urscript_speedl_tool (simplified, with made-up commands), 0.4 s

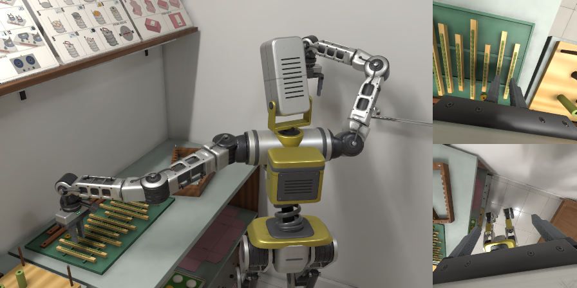R 370 526 1634, 0 100 0, 100 0 7, 110. L -486 870 1122, 1 100 1, -45 1 -89, 20. Base. Camera 960, 0 42 91, 100 1 0

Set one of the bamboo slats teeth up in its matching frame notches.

right: speedl(in_tool([0.000, 0.000, 0.000, 0.00, 0.00, 0.00]), a=5)
right: rq_move(0)
left: speedl(in_tool([-0.008, 0.034, 0.069, -0.01, 0.01, -0.12]), a=5)
left: rq_move(209)
set_base([0.000, 0.000, 0.000])
